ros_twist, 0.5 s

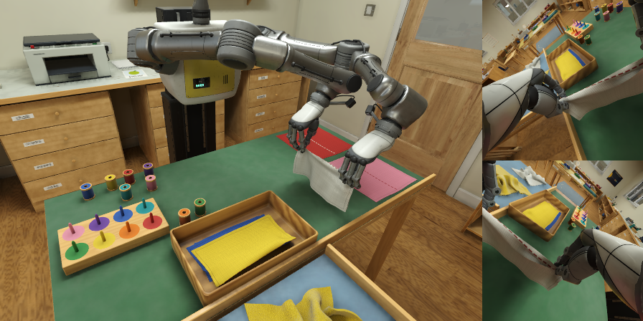R 538 120 905, 0 0 -100, 0 -100 0, 0, tips 17 41 133, 26 52 135, 6 51 135, -11 51 131. L 742 122 906, 0 0 -100, -1 100 0, 0, tips 19 -52 132, 24 -67 133, 6 -58 138, -11 -58 131. Base. Camera 1088 -484 1360, -70 47 -55, 54 84 4

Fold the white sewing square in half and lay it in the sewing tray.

right_twist: {linear: {x: -0.001, y: 0.000, z: 0.054}, angular: {x: 0.00, y: 0.00, z: 0.00}}
right_gripper: {position: 0.000}
right_thumb: {thumb_x: 0.000, thumb_y: 0.000, thumb_z: 0.000}
right_index: {index_x: 0.000, index_y: 0.000, index_z: 0.000}
right_middle: {middle_x: 0.000, middle_y: 0.000, middle_z: 0.000}
right_ring: {ring_x: 0.000, ring_y: 0.000, ring_z: 0.000}
left_twist: {linear: {x: 0.000, y: -0.001, z: 0.053}, angular: {x: 0.00, y: 0.00, z: 0.00}}
left_gripper: {position: 0.000}
left_thumb: {thumb_x: 0.000, thumb_y: 0.000, thumb_z: 0.000}
left_index: {index_x: 0.000, index_y: 0.000, index_z: 0.000}
left_middle: {middle_x: 0.000, middle_y: 0.000, middle_z: 0.000}
left_ring: {ring_x: 0.000, ring_y: 0.000, ring_z: 0.000}
cmd_vel: {linear: {x: 0.000, y: 0.000}, angular: {z: 0.000}}
